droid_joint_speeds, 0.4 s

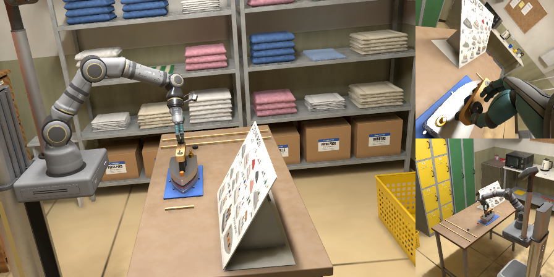R joints -18 33 3 83 -36 81 123, 507 53 167, 0 0 -100, -2 -100 0, 35, tips 13 15 104, 20 63 105, 5 63 105. Torso joints 577. Base. Camera 641 -1437 728, -2 93 -36, 100 -1 -9

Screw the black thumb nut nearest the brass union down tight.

[0.33, -0.64, 0.11, 0.92, -0.33, -1.47, -1.44, 0.57, 0.000, 0.000, 0.000, 0.000, 0.000, 0.000, 0.000, 0.000, 0.000, 0.000, 0.000, 0.000, 0.000]
